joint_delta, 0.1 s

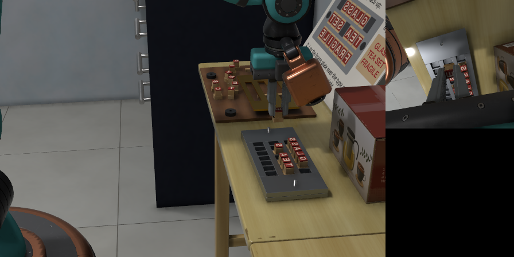R joints -6 6 105 1 69 87, 695 64 94, 0 1 -100, 99 14 0, 14. Camera 613 -1014 606, -7 88 -46, 100 7 -2

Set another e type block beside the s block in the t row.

R520503520492478453486
